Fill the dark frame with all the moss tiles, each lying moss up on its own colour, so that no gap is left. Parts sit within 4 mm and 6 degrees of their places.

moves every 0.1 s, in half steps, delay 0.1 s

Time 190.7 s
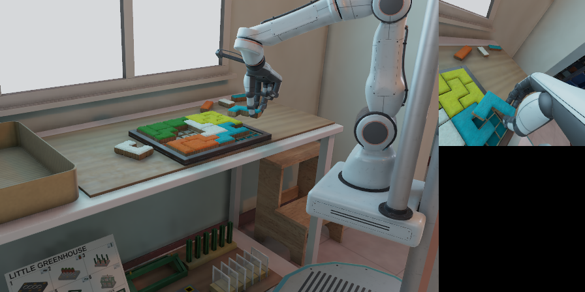C522 R538616630500600501551499586028t521543676i534592678m509592677r486560580l469560573e618517566

R509516469497538499500
R509520473497534499500
R506520478497526499500
R503518486497514499500t503519495m499490497r499501499
R502516495497506499500
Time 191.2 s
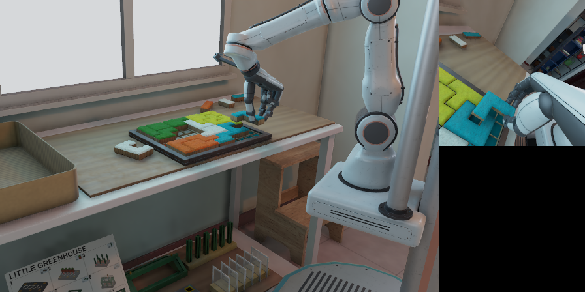C522 R539620623500600501574499567028t521543676i534592678m509592677r486560580l469560573e610517569

R502512499
R502508499
R502504499
hold
hold
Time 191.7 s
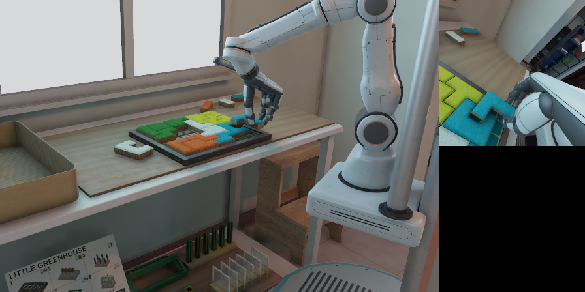C522 R539623622501600500575499566028t522542677i534592678m509591678r485561579l469560573e608518569

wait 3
R501500502
hold
R503498501
hold
hold
R503502501500496500500
